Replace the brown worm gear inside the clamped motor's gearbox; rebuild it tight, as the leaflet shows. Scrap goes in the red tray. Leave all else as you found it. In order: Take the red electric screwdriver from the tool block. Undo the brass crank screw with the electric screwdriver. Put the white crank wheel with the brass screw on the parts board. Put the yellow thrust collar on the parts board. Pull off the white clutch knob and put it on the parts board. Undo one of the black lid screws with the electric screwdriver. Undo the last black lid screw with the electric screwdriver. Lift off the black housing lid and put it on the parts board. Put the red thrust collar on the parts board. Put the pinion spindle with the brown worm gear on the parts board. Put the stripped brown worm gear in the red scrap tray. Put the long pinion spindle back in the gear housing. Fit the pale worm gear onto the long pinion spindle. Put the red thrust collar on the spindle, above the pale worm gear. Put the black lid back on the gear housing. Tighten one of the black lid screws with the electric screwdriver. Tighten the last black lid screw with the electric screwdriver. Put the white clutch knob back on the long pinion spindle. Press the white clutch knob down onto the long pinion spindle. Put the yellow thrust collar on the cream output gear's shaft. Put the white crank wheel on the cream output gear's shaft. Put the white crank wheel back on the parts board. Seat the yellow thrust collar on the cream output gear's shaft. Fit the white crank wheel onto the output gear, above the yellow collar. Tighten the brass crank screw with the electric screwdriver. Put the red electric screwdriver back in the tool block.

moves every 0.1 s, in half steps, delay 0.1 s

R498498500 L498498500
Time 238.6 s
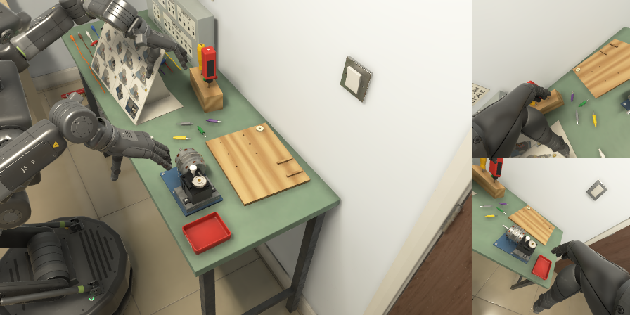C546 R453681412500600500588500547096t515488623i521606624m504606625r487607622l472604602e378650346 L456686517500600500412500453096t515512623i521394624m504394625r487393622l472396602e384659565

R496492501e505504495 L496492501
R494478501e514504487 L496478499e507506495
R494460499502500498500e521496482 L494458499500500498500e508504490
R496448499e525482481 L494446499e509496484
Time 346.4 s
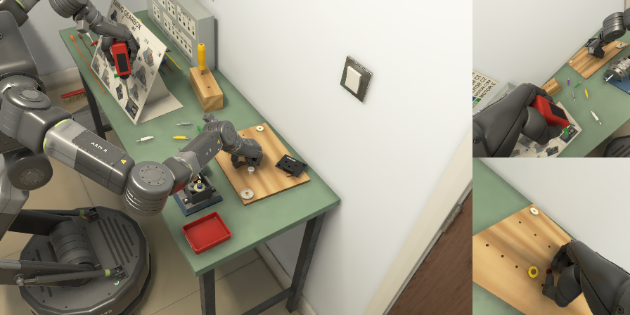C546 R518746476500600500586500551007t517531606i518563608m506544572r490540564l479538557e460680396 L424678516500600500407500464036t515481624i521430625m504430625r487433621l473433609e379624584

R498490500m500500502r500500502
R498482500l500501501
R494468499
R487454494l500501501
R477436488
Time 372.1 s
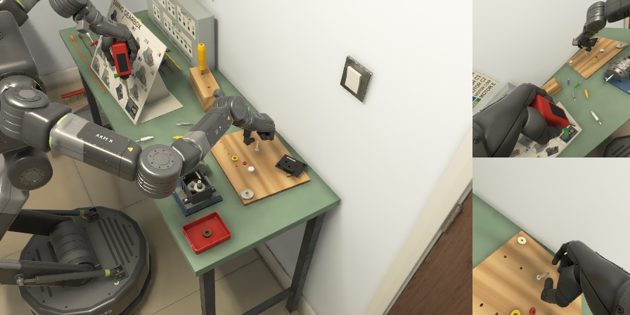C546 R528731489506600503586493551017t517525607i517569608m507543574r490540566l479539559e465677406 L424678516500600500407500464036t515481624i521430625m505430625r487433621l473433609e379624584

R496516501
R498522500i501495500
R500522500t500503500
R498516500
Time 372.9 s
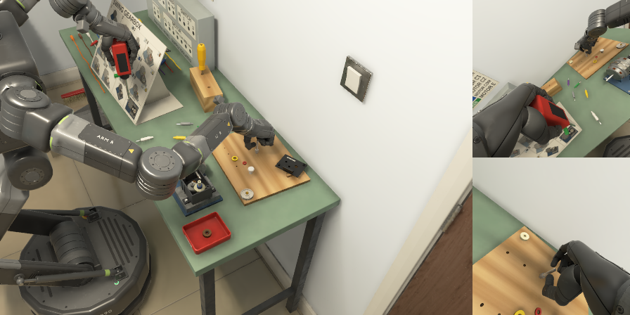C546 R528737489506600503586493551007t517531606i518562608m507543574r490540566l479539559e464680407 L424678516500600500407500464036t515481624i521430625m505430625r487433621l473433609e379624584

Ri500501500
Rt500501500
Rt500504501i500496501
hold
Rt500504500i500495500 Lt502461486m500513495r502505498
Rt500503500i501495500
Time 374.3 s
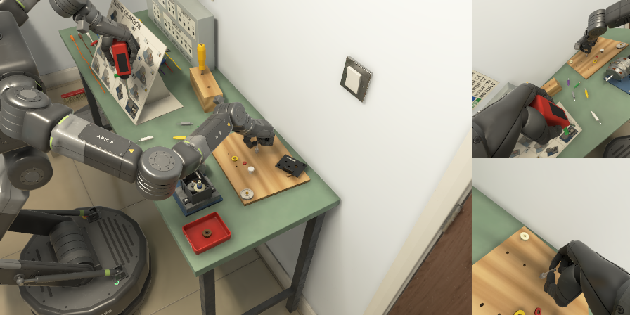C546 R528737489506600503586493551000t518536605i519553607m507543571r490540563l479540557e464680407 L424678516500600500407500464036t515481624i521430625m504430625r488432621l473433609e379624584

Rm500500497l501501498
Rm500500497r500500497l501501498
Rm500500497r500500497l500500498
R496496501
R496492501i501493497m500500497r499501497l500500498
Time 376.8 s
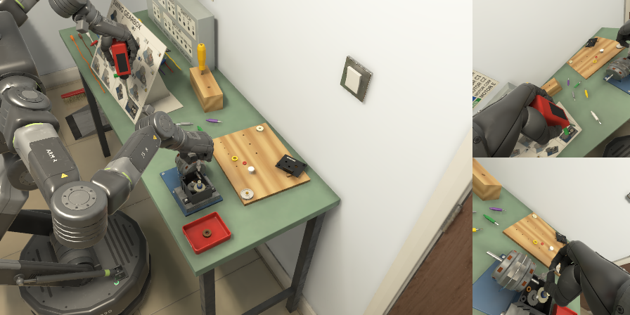C546 R483718452507600504586492551000t518537606i519553608m507545563r490542556l478542551e436659363 L424678516500600500407500464036t515481624i521430625m504430625r487432621l473433609e379624584

R493514495
R498508500
hold
hold
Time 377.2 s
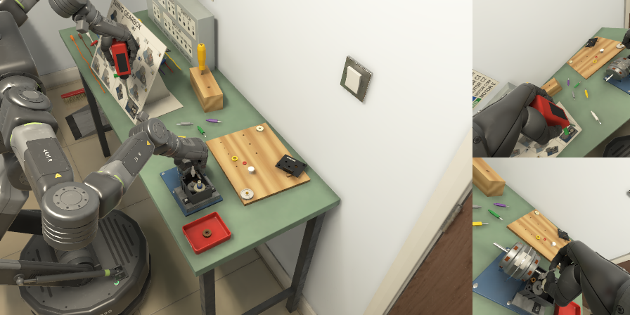C546 R480721450507600503586493551000t518537606i519553608m507545563r490542556l478542551e434657361 L424678516500600500407500464036t515481624i521430625m504430625r487432621l473433609e379624584

hold
Rt501506497i502493495r499501500
R500498502
R501500504
hold
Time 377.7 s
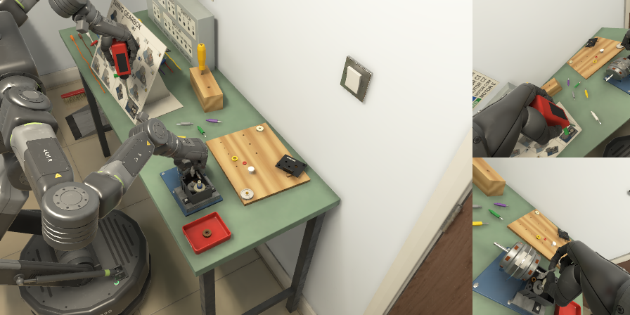C546 R480721450506600503586493551000t518536606i521552608m507545563r490543556l478542551e434657361 L424678516500600500407500464036t515481624i521430625m504430625r487433621l473433609e379624584

hold
hold
hold
R498502500500500498500
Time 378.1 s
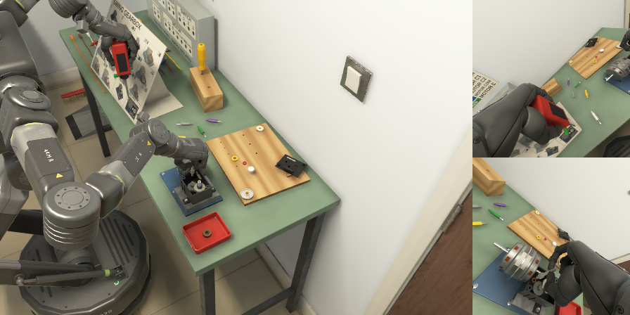C546 R480721450506600503586493551000t517536605i522552608m507545563r489543556l478542551e434658361 L424678516500600500407500464036t515481624i521430625m504430625r487432621l473433609e379624584

R498506500497500496500
R498508502497500496500
R498508502497500496500
R498508500497500494500
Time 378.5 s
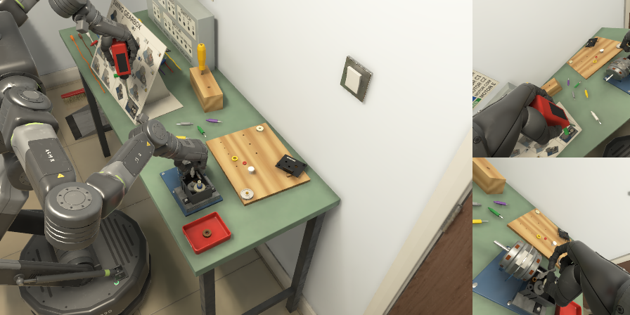C546 R480722450508600502585492551000t517536605i522552608m507545563r489543556l478542551e434658362 L424678516500600500407500464036t515481624i521430625m504430625r487433621l473433609e379624584

R498508500497500494500
R498508500497500494500
R498508502
R498508502497500496500t502507498i499493495
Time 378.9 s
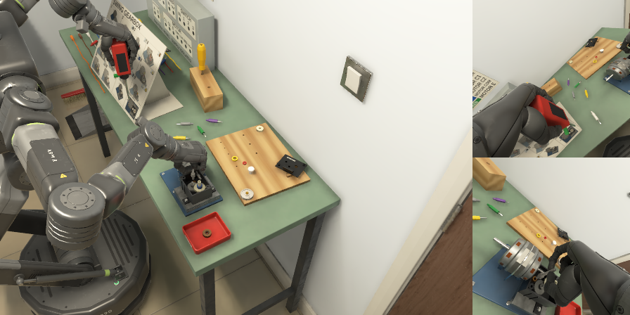C546 R480724450512599500585490551000t517536605i522552608m507545563r489543556l478542551e435659362 L424678516500600500407500464036t515481624i521430625m504430625r487432621l473433609e379624584

R498508502497500494500
R498506500
R498504500
hold
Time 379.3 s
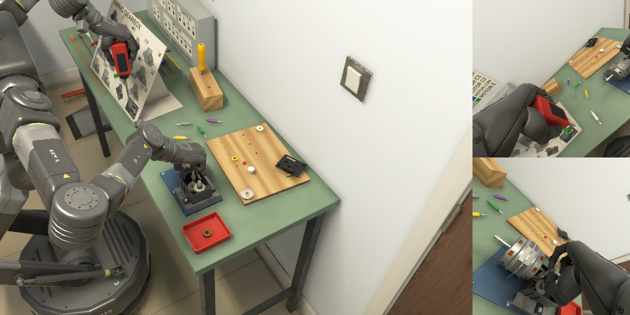C546 R480726450514599499585488552000t518537606i522552608m507545563r489543556l478542551e436660363 L424678516500600500407500464036t515481624i521430625m504430625r487432621l473433609e379624584

R498502500
R498502502
R500504502
hold
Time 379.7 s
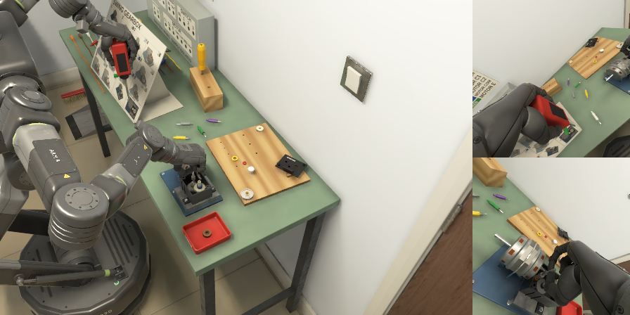C546 R480727450514599499585488552000t518537606i522552608m507545563r489543556l478542551e436660363 L424678516500600500407500464036t515481624i521430625m504430625r487433621l473433609e379624584

R498498500t503507497
hold
hold
hold
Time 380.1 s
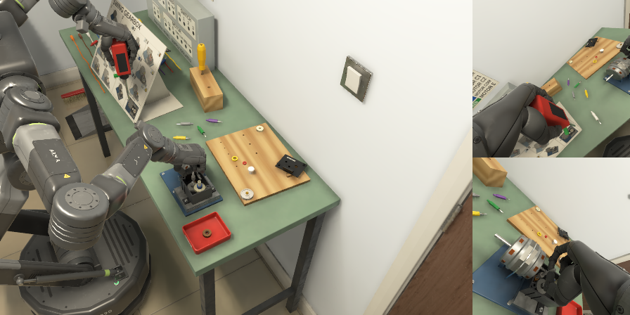C546 R480727450514599499585488552000t518536606i522552607m507545563r489543556l478542551e436660363 L424678516500600500407500464036t515481624i521430625m504430625r487433621l473433609e379624584

hold
hold
R498492500
R498486500
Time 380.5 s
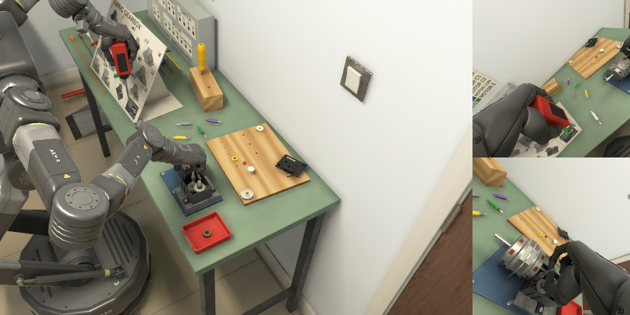C546 R480727450514599499585488552000t518536606i522552607m507545563r489543556l478542551e436660363 L424678516500600500407500464036t515481624i521430625m504430625r487433621l473433609e379624584

R500482502
R500484502
R498484502
R498484502
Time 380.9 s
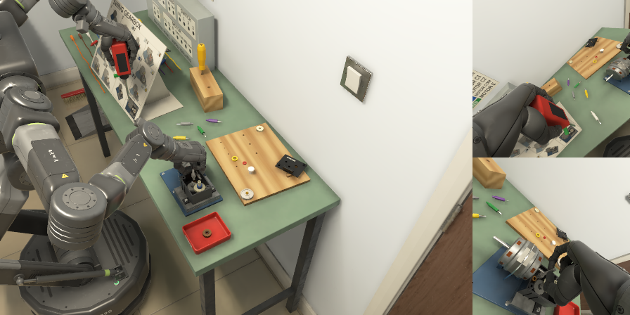C546 R480724449514599499585489551000t519536606i522552607m507545563r489543556l478542551e436659362 L424678516500600500407500464036t515481624i521430625m504430625r487432621l473433609e379624584

R498488502
hold
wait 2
R498500502
R498504500498500502500
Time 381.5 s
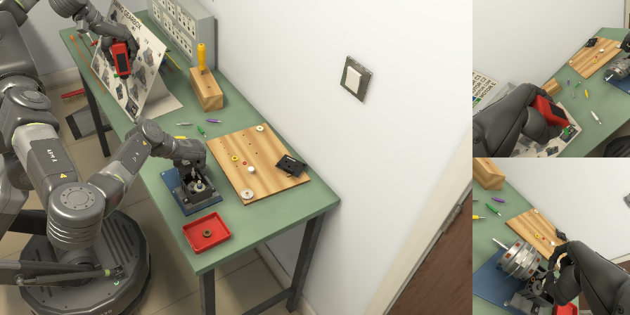C546 R480723450514599499585488551000t519536606i522552607m507545563r489543556l478542551e435659362 L424678516500600500407500464036t515481624i521430625m504430625r487432621l473433609e379624584

R500508500
R500510500498502502500
R500510502
R500510502498500502500
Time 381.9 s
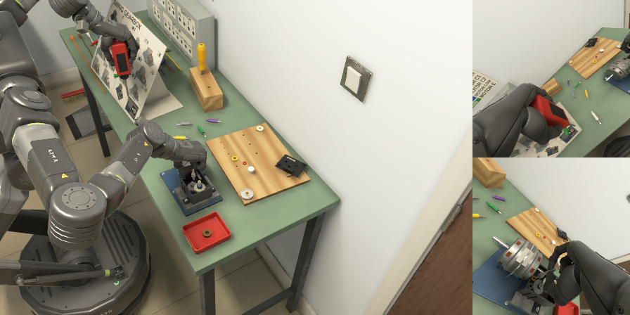C546 R480724449513599498585490551000t519536606i522552607m507545563r489543556l478542551e436659363 L424678516500600500407500464036t515481624i521430625m504430625r487432621l473433609e379624584

R500508500
R498506500
hold
R498502500
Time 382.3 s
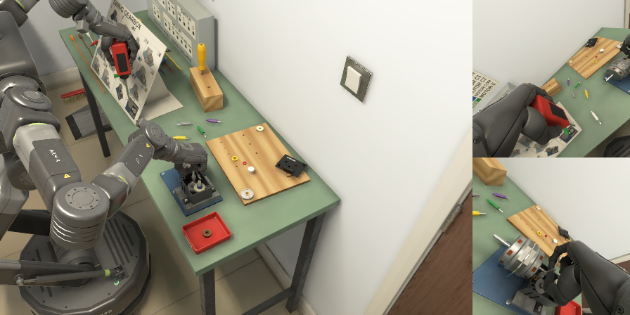C546 R481726449512599498585491551000t519536606i522552607m507545563r489543556l478542551e436660363 L424678516500600500407500464036t515481624i521430625m504430625r487432621l473433609e379624584

R498502500
R498502500
R498502502
R498504502
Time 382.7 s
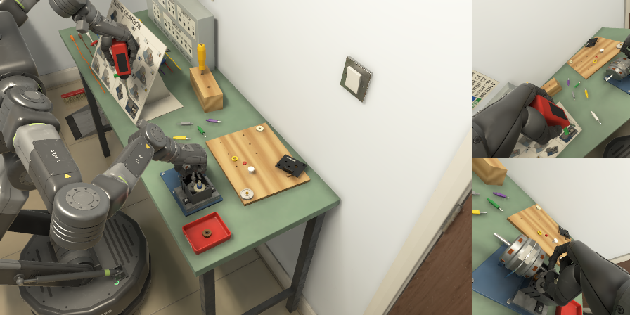C546 R481727449512599498585491551000t519536606i522552607m507545563r489543556l478542551e436660363 L424678516500600500407500464036t515481624i521430625m504430625r487432621l473433609e379624584

R498506502
R498506502
R500508502
R500510500
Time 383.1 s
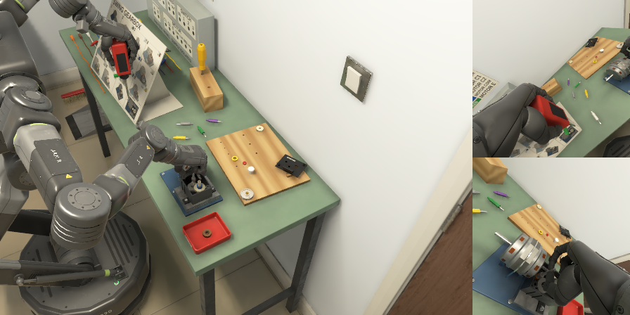C546 R480728449512599498585491551000t519536606i522552607m507545563r489543556l478542551e437661363 L424678516500600500407500464036t515481624i521430625m504430625r487433621l473433609e379624584

R498508500
Rt502508496i498493496
hold
hold
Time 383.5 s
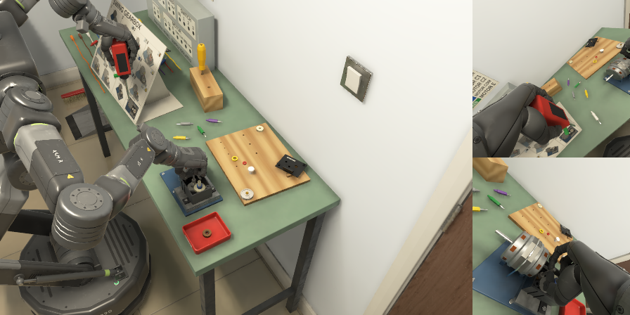C546 R481730449512599498585491551000t519536606i521552608m507545563r489543556l478542551e437661364 L424678516500600500407500464036t515481624i521430625m504430625r487432621l473433609e379624584

Rt501504498i501497498
Rt499500500i501500500
Rt499499500i501501500
Rt499498500i501501500
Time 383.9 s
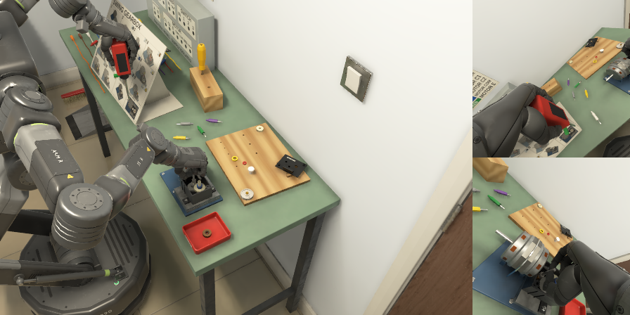C546 R480730449512599498585491551000t520536606i519553608m507545563r489543556l478542551e437661364 L424678516500600500407500464036t515481624i521430625m504430625r487432621l473433609e379624584

Rt500497500i501502499
Rt500497501i500503500
Rt499492502i499511500m500499504r500499504l501498502
Rt499488501i498515500m500500506l500499503
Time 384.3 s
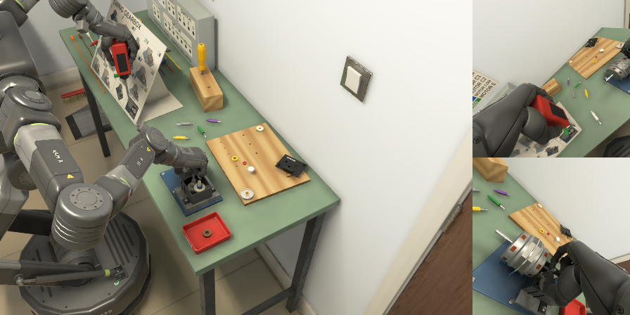C546 R480730449512599498585491551002t519533606i520555607m507545563r489543556l478542551e437661364 L424678516500600500407500464036t515481624i521430625m504430625r487432621l473433609e379624584

Rt498490500i497513500m499500506r500498507l501498506
Rt499495500m499500506l500499504
Rt499499499m499499505r500501503
Rm500499504r500500502l500500502
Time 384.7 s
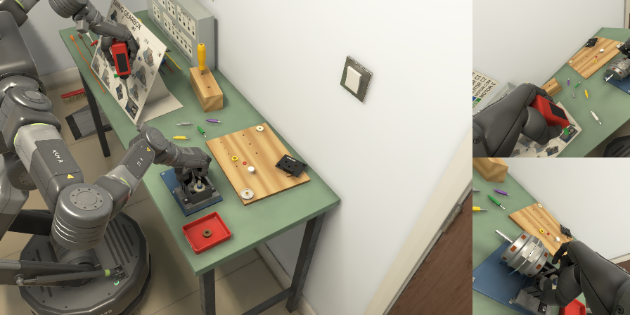C546 R480730449512599498585491551020t517522607i517570608m506544570r490541563l478540556e437661364 L424678516500600500407500464036t515481624i521430625m504430625r487432621l473433609e379624584

Rr500500502
Rr500499503
Rr500500501l501500501
Rr500499501
R498490502
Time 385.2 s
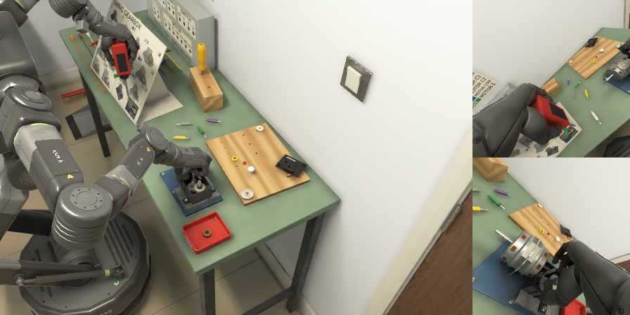C546 R480730449512599498585491551020t517522606i517571608m506543574r490541566l478540558e437661364 L424678516500600500407500464036t515481624i521430625m504430625r487432621l473433609e379624584

R498480502l500499501
R503466504500498500500
R509454506500496502500
R528454521501492504500
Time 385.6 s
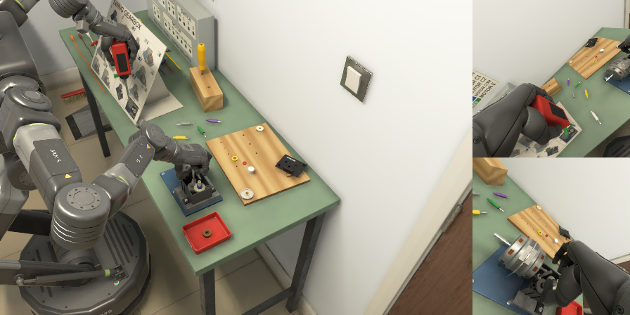C546 R481726450512599498585491552020t517522606i517571608m506543574r490540566l478539559e437660363 L424678516500600500407500464036t515481624i521430625m504430625r487433621l473433609e379624584

R556468540501490504500
R579484561501490504500
R589494573499492504500
R584498580499492504500
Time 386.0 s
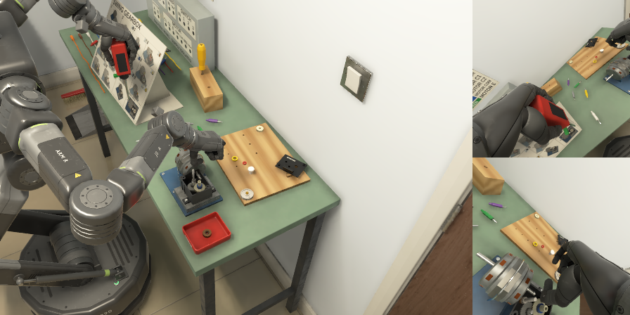C546 R492721458509600499582494557020t517522606i517571608m506543574r490540566l478539559e442664368 L424678516500600501407500464036t515481624i521430625m504430625r487433621l473433609e379624584

R577498587501492504500e569532585
R568496593500492502500
R564496600500492502500
R558498601500490502500
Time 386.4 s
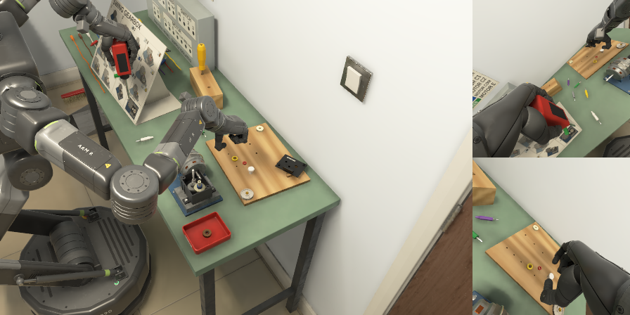C546 R508721475505600499579497562020t517522606i517571608m506543574r490540566l478539559e456671385 L424678516500600501407500464036t515481624i521430625m504430625r487432621l473433609e379625584

R558498601502490502500
R557498599500490502500
R558500601500492502500
R555516598500492502500
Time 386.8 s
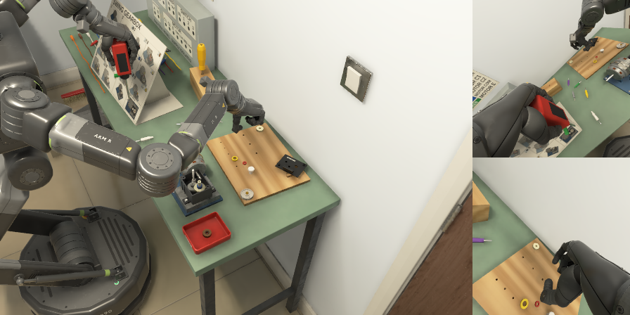C546 R519721495502600499574499567020t517522606i517571608m506543574r490540566l478539559e465675405 L424678516500600501407500464036t515481624i521430625m504430625r487433621l473433609e379624584

R550538590502492502500e515512611
R542560573
R533570557500496500500
R522572539
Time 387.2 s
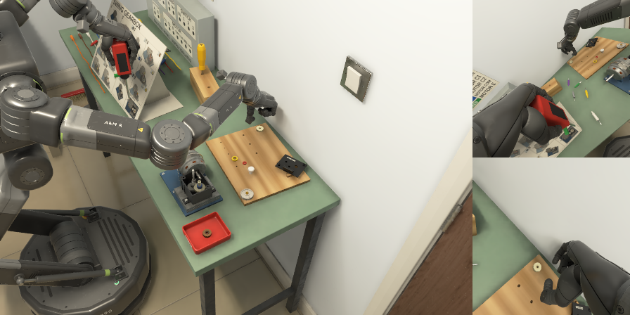C546 R529729512500600500571500570020t517522606i517571608m506543574r490540566l478539559e469677428 L424678516500600500407500464036t515481624i521430625m504430625r487432621l473433609e379624583

R515564524
R506548511502500498500
R503528504
R498514500
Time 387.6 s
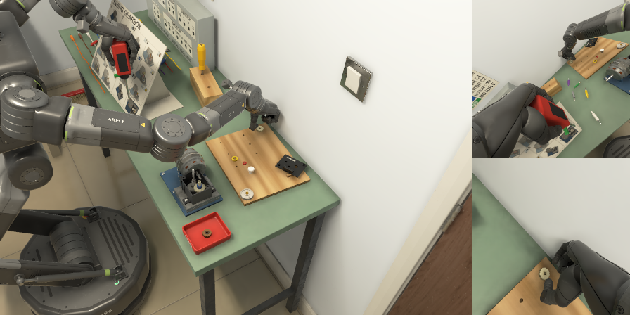C546 R532741517499600500570501571020t517522606i517571608m506543574r490540566l478539559e467682439 L424678516500600500407500464036t515481624i521430625m504430625r487433621l473433609e380624583

hold
hold
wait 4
R498496498
hold
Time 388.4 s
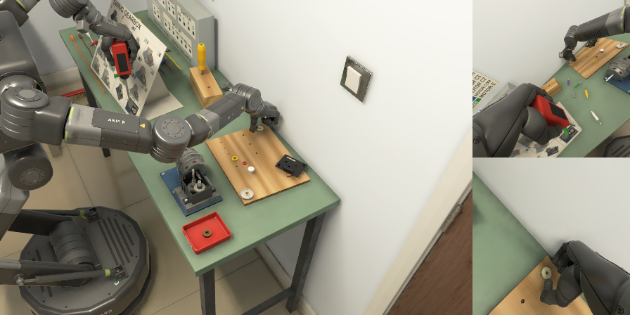C546 R532742517500600500570500571020t517522606i517571608m506543574r490540566l478539559e466683439 L424678516500600500407500464036t515481624i521430625m504430625r487433621l473433609e379624583

hold
hold
R496506499
R496514499
R496518499
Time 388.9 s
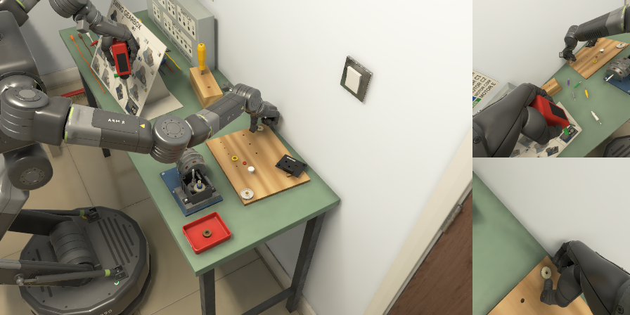C546 R532743517500600500570500571020t517522606i517571608m506543574r490540566l478539559e466684439 L424678516500600500407500464036t515481624i521430625m504430625r487433621l473433609e379624583

R496516501
R498512498
R498508500
hold
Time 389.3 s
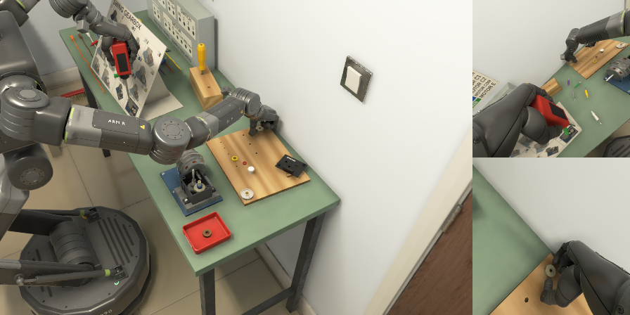C546 R531747517500600500570500571020t517522606i517571608m506543574r490540566l478539559e466685439 L424678516500600500407500464036t515481624i521430625m504430625r487433621l473433609e379624583

hold
Ri500501500
hold
hold
Rt500505500i500495500
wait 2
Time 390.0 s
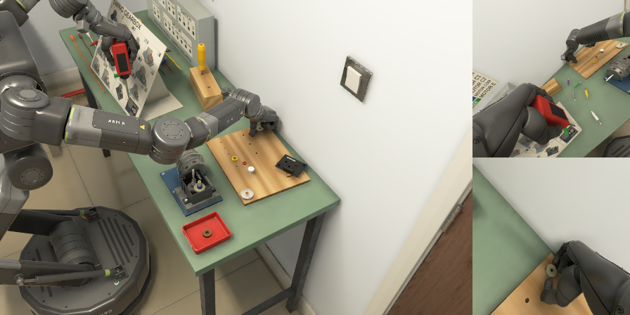C546 R531747517500600500570500571017t517524606i517569607m506543574r490540566l478539559e465686440 L424678516500600500407500464036t515481624i521430625m504430625r487433621l473433609e379624583

Ri501495500
Rt500501500i500495500
Rt501502500
Rt500499500i500499500
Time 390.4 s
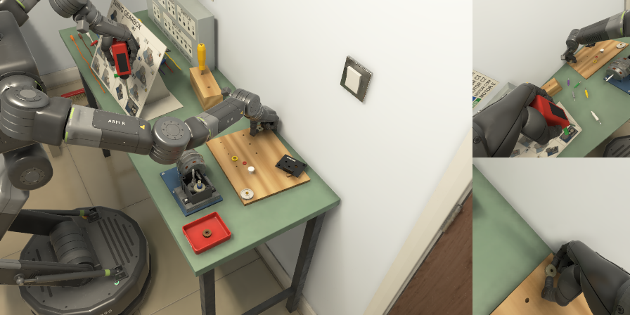C546 R531747517500600500570500571011t517527607i518564608m506543574r490540566l478539559e466686440 L424678516500600500407500464036t515481624i521430625m504430625r487432621l473433609e379624583

Rt500502499i500498499m500500499r500501499l501501499
Rt500504498i501496498m500500497r500500497l501500497
Rt500505497i501495497l501501497
Rt500505498i501493498m500500497r500500497
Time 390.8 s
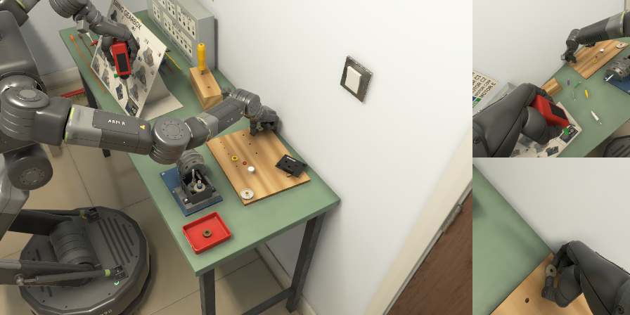C546 R531747517500600500570500571010t517529606i518563607m506543572r490540564l479539558e466686440 L424678516500600500407500464036t515481624i521430625m504430625r487432621l473433609e379624583

Rt501505498m500500497r500500497l501501498
Ri501493498m500500497l500500498
Ri501493497m500500497r500500497l500500498
Rt500505498m500500497r500500497l500500498
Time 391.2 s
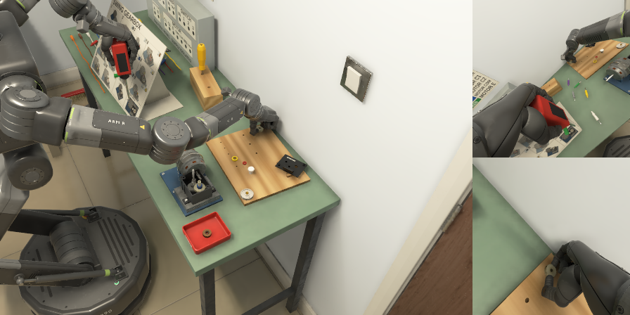C546 R531747517500600500570500571009t518529606i518563608m506543568r490540561l479540555e466686440 L424678516500600500407500464036t515481624i521430625m504430625r487433621l473433609e379624583

R498496498
R498492498m500500497r500501497l500501498
R498486498
R498480500
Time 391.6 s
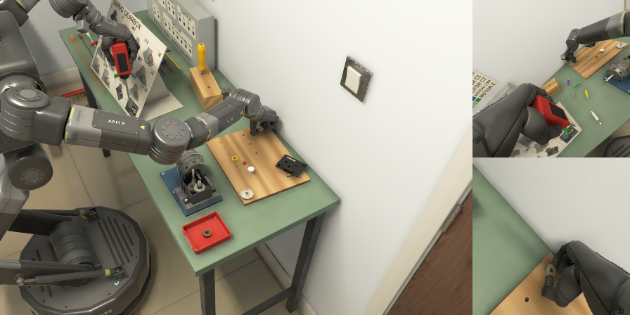C546 R531747517500600500570500571009t518529607i518563608m506543565r490540558l478541553e466686439 L424678516500600500407500464036t515481624i521430625m504430625r487433621l473433609e379624583

R496480501m500501499r500501499l500501499
R495478497
R493472493
R489458486t499505498m500501499r500501499
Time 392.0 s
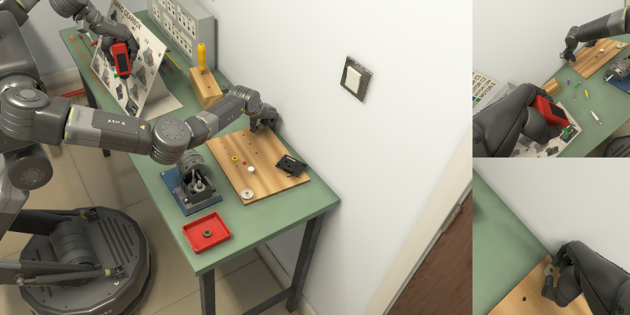C546 R531743516500600500570500571010t518529607i518563608m506544563r490541557l478542551e466684438 L424678516500600500407500464036t515481624i521430625m504430625r487432621l473433609e379624583

R486444478500502500500e511474459
R479428465500504500500
R473418456500504500500
R464424440500506500500
